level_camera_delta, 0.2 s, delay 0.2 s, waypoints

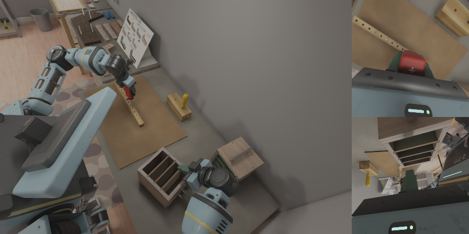R 99 699 273, -54 70 46, -65 -1 -76, 0. L -173 732 734, 20 94 26, 79 0 -62, 42. Base. Camera 944, 9 79 60, 99 -11 0

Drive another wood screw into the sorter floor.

R500500500500500501501 L499494501499500501490 B500500500
